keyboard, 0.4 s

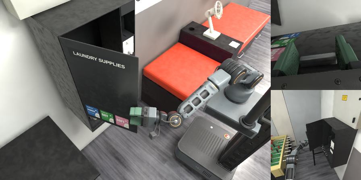R -11 740 462, -100 0 10, 0 -100 0, 66. Camera 1898, 0 77 64, 100 0 0

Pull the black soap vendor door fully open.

> a37 f1 s65 q6 x4
